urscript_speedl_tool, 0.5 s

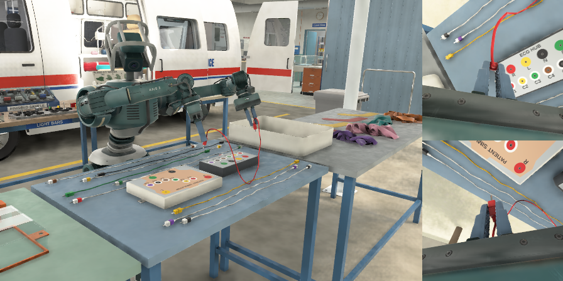R -19 321 1273, 34 91 -23, -4 26 96, 12. L 195 324 1585, 32 90 -29, -95 30 -12, 12. Base. Camera 523, 1 25 97, 100 -2 0

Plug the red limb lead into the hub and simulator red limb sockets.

speedl(in_tool([0.024, 0.099, 0.086, -0.11, -0.25, 0.57]), a=5) # right
rq_move(239) # right
speedl(in_tool([-0.067, 0.081, 0.068, -0.13, 0.23, -0.61]), a=5) # left
rq_move(241) # left
set_base([0.000, 0.000, 0.000])
